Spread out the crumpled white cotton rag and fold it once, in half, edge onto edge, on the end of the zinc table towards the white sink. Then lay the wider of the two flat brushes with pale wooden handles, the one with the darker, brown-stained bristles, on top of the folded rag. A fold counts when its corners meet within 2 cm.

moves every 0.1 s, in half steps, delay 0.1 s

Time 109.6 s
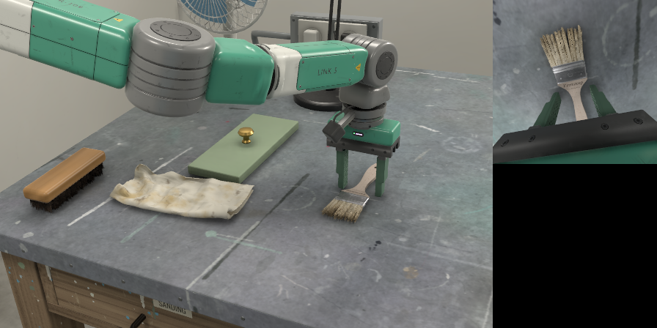C529 R540637481500600500413500550055e471560433

R500500500500500500475
hold
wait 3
R494470501e501478488
R487440500e500464474
R466416499e491456453
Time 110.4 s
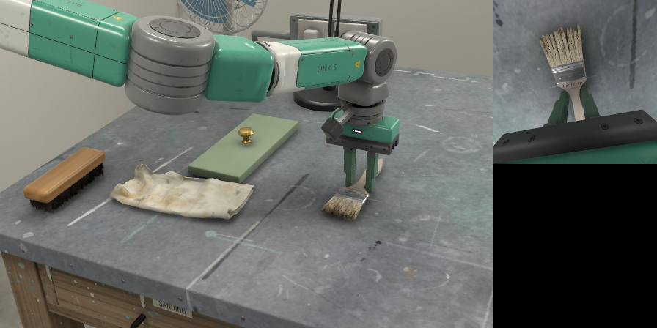C529 R540634482501600500413501550024e471559433

R443418499500494503500e483460441
R434438500500472503500
R434466500500446503500
R425488502500430500500
R406500500500424500500e471496449
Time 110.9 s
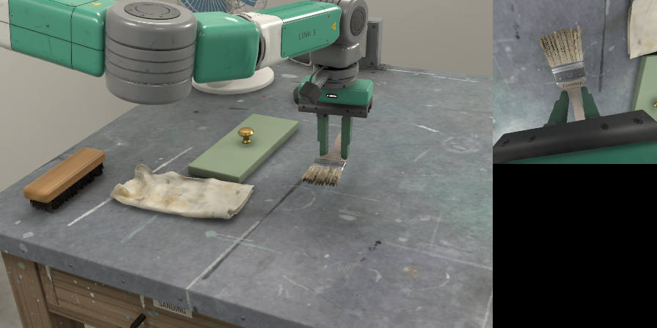C529 R529620482500600500406500535024e467551421

R393504501499424502500e466494446
R388506501500424503500e466492449
R388506501500422503500
R386508500500424503500
R385506502499424502500
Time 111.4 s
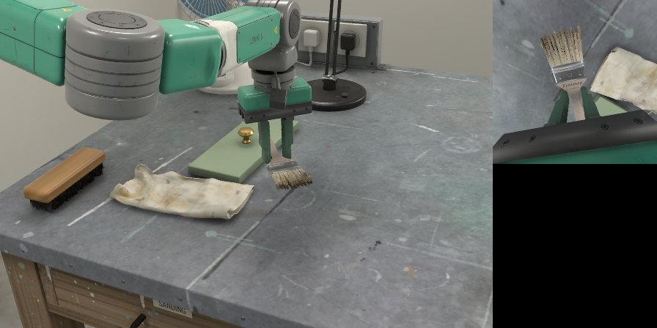C529 R502620482501600500405501468024e459550408

R385506502499424502500e473488466
R388506501500422500500e476482472
R392508502500424503500
R408512502500426503500
R428518502500432503500
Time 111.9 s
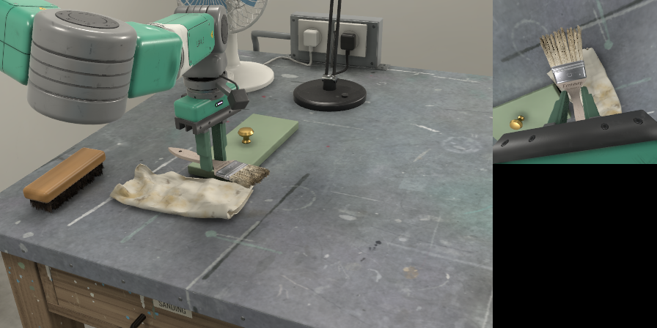C529 R475622482501600500443500418024e453547401

R444538500500454500500
R454554500
R469556501
R486542502
R497534500
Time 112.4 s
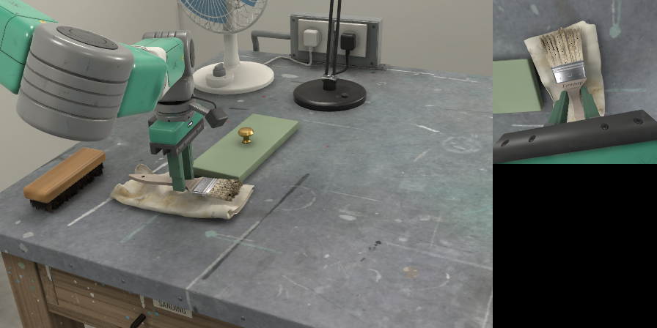C529 R464632482500600500466500406024e451551399

R500528500
R500520500
hold
hold
hold
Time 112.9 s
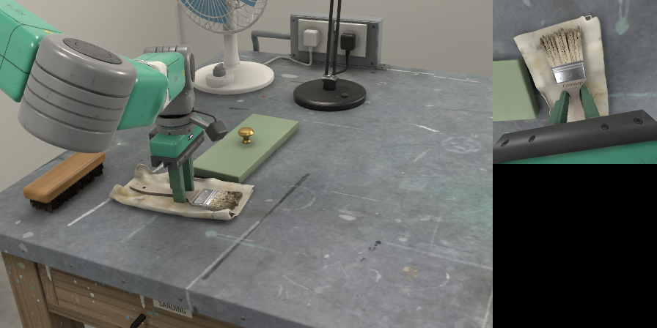C529 R464637482500600500466500406024e451555400

R500500500500500500520
hold
R500502500
hold
hold
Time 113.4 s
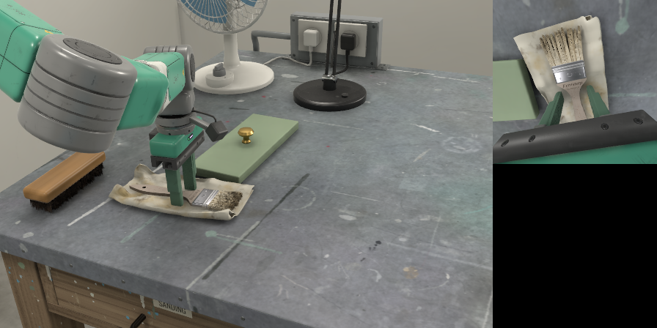C529 R464637482500600500466500406044e451555400

hold
R500488500
R500470500
R503442500
R507420498e503448492
R525410494
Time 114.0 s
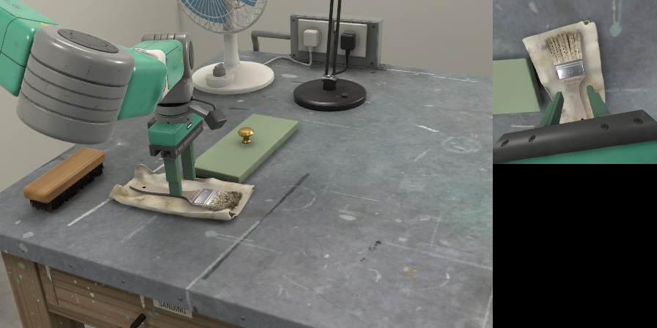C529 R464630483500600500466500406044e451552399

R550416488
R576434483
R593452478
R601462477
R603466479e511476509
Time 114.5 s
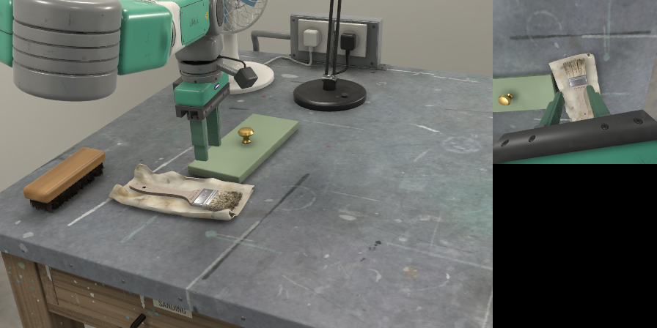C529 R479613479500600500466500406044e451540398

R590472482e515478514
R573478484
R549484490
R525492494
hold
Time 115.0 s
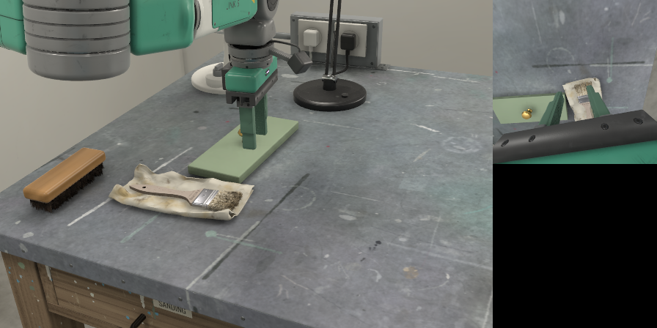C529 R496608475500600500466500406044e454537400

hold
hold
hold
hold
hold
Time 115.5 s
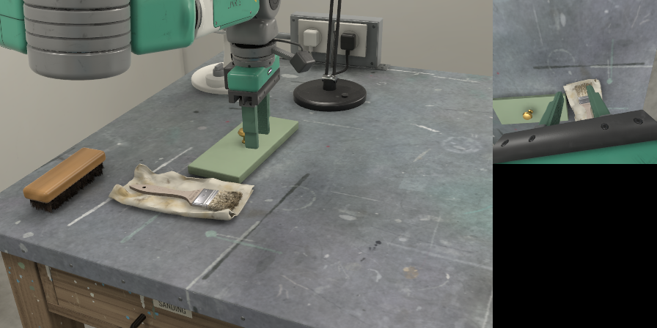C529 R497607475500600500466500406044e454536401

hold
hold
hold
hold
hold
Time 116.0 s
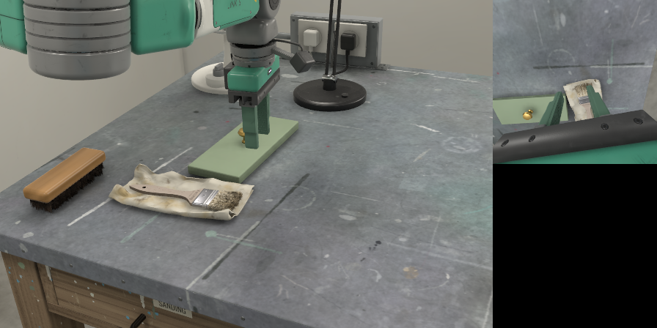C529 R497608475500600500466500406044e454536401

done
